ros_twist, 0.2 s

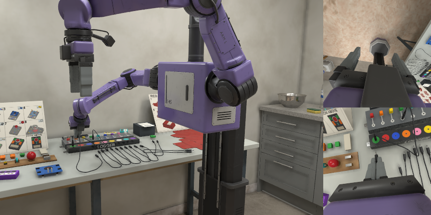R 385 -557 125, -1 -60 -80, -100 1 0, 5. L 536 151 429, 0 0 -100, 0 -100 0, 94. Base. Camera 722 899 503, -50 -85 -16, -87 50 1

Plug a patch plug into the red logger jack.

right_twist: {linear: {x: -0.061, y: -0.147, z: 0.141}, angular: {x: 1.13, y: -0.05, z: -0.30}}
right_gripper: {position: 0.000}
left_twist: {linear: {x: 0.000, y: 0.000, z: 0.000}, angular: {x: 0.00, y: 0.00, z: 0.00}}
left_gripper: {position: 0.094}
cmd_vel: {linear: {x: 0.000, y: 0.000}, angular: {z: 0.00}}
